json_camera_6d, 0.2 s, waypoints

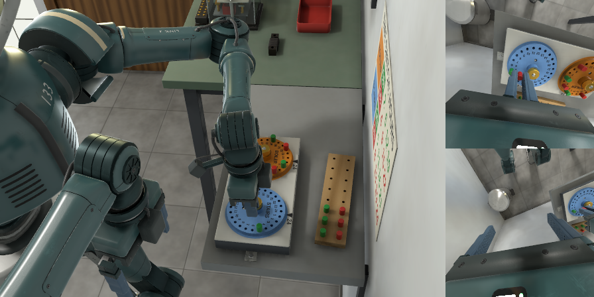R -116 161 749, 9 69 72, 36 -70 62, 110. L 58 114 989, 16 69 71, 17 -72 67, 11. Base. Camera 885, -9 -69 -72
{"right": {"position": [-0.116, 0.161, 0.749], "rotation": [-0.929, -0.199, 0.312, 0.358, -0.697, 0.622], "gripper": 0.110}, "left": {"position": [0.058, 0.114, 0.989], "rotation": [-0.972, -0.015, 0.235, 0.173, -0.724, 0.667], "gripper": 0.011}, "base": [0.000, 0.000, 0.000]}

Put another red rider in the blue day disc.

{"right": {"position": [-0.116, 0.161, 0.749], "rotation": [-0.929, -0.199, 0.312, 0.358, -0.697, 0.622], "gripper": 0.110}, "left": {"position": [0.036, 0.126, 0.992], "rotation": [-0.972, -0.019, 0.233, 0.174, -0.723, 0.668], "gripper": 0.007}, "base": [0.000, 0.000, 0.000]}
